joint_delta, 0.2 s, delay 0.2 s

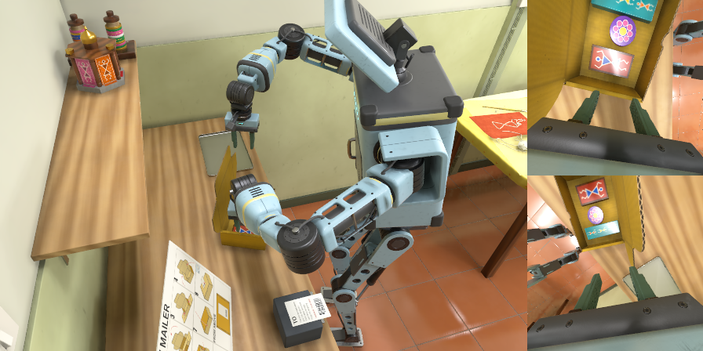R joints 116 19 -109 90 106 -77 -21, 473 -65 254, -1 0 -100, 100 -5 -1, 50. L joints 87 45 -95 105 79 -74 -31, 429 197 107, -1 -9 -100, -100 4 0, 55. Torso joints 505. Base. Camera 297 1010 1095, 7 -74 -67, -100 -9 0

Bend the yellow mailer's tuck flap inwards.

R486469504439495494476500 L492498498491494508492500
